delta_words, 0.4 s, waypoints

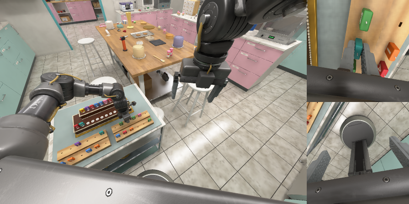R 129 252 235, 0 100 0, 99 0 -13, 110. L -194 677 387, 0 100 0, 50 0 -86, 14. Camera 751, 0 77 64, 100 0 0

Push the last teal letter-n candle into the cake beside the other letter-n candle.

R right 0 tipaway 0 L up 10 tipaway 0 close 14
